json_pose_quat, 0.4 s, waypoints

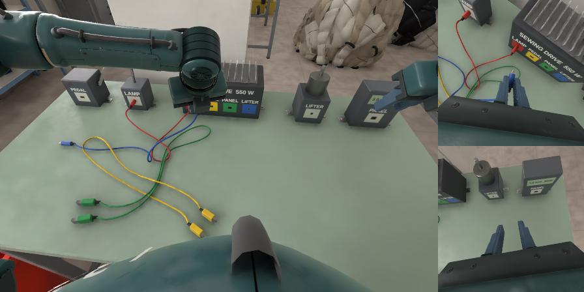R 498 -295 1009, 50 7 -86, 15 -99 1, 30. L 522 118 945, 47 19 -86, 40 -92 1, 11. Base. Head 7 48. Camera 107 10 1274, 66 8 -74, 12 -99 0
{"right": {"position": [0.498, -0.295, 1.009], "rotation": [0.016, -0.962, -0.071, -0.262], "gripper": 0.030}, "left": {"position": [0.522, 0.118, 0.945], "rotation": [0.049, -0.944, -0.197, -0.259], "gripper": 0.011}, "base": [0.000, 0.000, 0.000], "head": [0.122, 0.839]}

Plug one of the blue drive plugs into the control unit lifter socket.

{"left": {"position": [0.553, 0.025, 0.951], "rotation": [0.012, -0.963, -0.054, -0.265], "gripper": 0.000}}
